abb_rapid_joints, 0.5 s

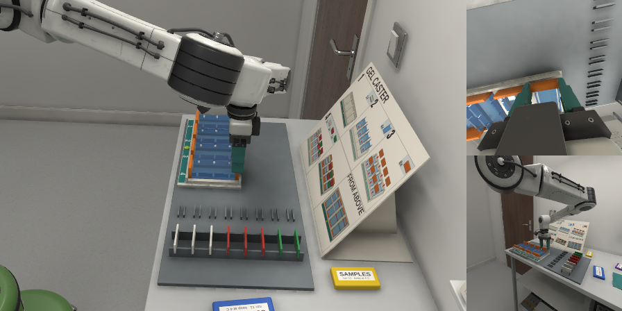R joints 32 84 -114 100 -102 72 -108, 727 111 64, -1 -8 -100, 0 -100 8, 55. Torso joints 557. Base. Camera 686 -802 707, 3 82 -57, 100 0 5
MoveAbsJ [32.1,83.6,-114.2,99.6,-101.8,71.8,-108.4], vmax, fine, tool0;
g_MoveTo 55.1;
Set_torso [557.5];
Set_base [0.0,0.0,0.0];

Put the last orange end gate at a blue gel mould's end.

MoveAbsJ [35.6,82.5,-114.1,100.8,-102.4,68.2,-110.5], vmax, fine, tool0;
g_MoveTo 49.1;
Set_base [0.0,0.1,0.0];
